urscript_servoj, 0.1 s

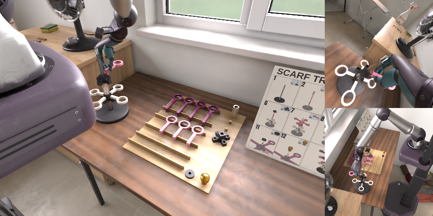R joints -28 60 5 92 -115 -36 51, 409 360 212, -3 1 -100, -24 97 2, 7, tips 15 34 124, 23 56 125, 7 58 125, -10 43 56, -22 42 51. Torso joints 893. Base. Camera 51 -325 563, 55 57 -61, 70 -71 -3
servoj([-0.4908, 1.0413, 0.0960, 1.6098, -2.0143, -0.6242, 0.8858])
rq_move(235)
set_thumb([0.015, 0.034, 0.124])
set_index([0.023, 0.056, 0.125])
set_middle([0.007, 0.058, 0.125])
set_ring([-0.010, 0.043, 0.056])
set_little([-0.022, 0.042, 0.051])
set_torso([0.893])
set_base([0.000, 0.000, 0.0000])

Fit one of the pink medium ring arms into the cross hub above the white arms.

servoj([-0.4763, 1.0426, 0.1143, 1.6246, -1.9852, -0.5987, 0.8514])
rq_move(255)
set_thumb([0.017, 0.049, 0.120])
set_index([0.022, 0.048, 0.123])
set_middle([0.006, 0.051, 0.122])
set_little([-0.021, 0.041, 0.051])
